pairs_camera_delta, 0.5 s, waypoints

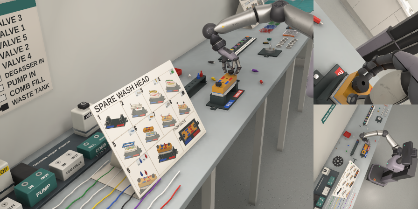R 329 -148 1596, 4 89 46, 86 20 -47, 33, tips 12 17 104, 20 63 106, 5 63 105, -9 34 55. Base. Camera 711, -5 -89 -45

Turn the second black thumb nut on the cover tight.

position x=-1 y=+0 z=-2 rotation rx=-3.3 ry=-61.6 rz=-31.8 thumb thumb_x=+0 thumb_y=+0 thumb_z=+0 index index_x=+0 index_y=+0 index_z=+0 middle middle_x=+0 middle_y=+0 middle_z=+0 ring ring_x=+0 ring_y=+0 ring_z=+0 | base forward=+0 left=+0 turn_left=+0.0
